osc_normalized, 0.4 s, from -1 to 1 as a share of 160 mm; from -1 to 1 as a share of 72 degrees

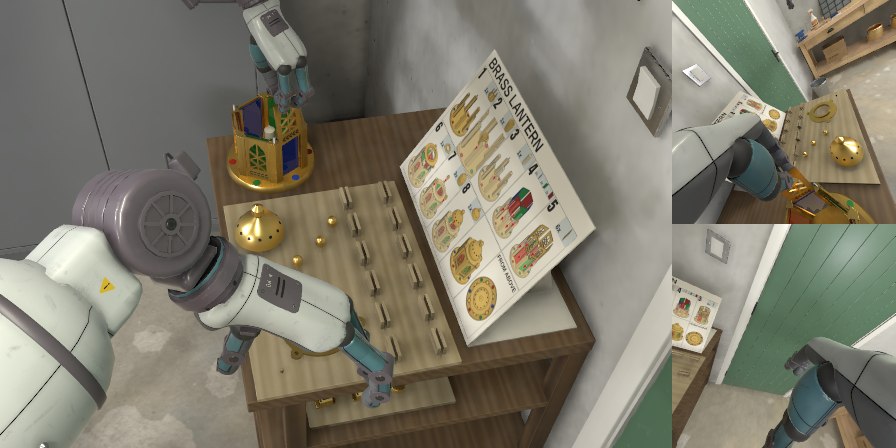R 492 -488 428, 0 -1 -100, 90 -44 0, 119, tips 21 -14 152, 30 130 154, 6 130 155. L 658 163 204, 7 -5 -100, -38 92 -7, 0, tips 22 -48 153, 30 -65 155, 6 -66 154. Base. Camera 382 -878 1109, 22 62 -75, 95 -32 2

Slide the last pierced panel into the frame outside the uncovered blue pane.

[0.000, 0.000, 0.000, 0.000, 0.000, 0.000, -1.00, 0.000, 0.000, 0.000, 0.000, 0.000, 0.000, 0.000, 0.000, 0.000, 0.034, 0.016, -0.128, -0.021, 0.041, -0.001, 1.00, 0.000, 0.000, 0.000, 0.000, 0.000, 0.000, 0.000, 0.000, 0.000, 0.000, 0.000, 0.000]
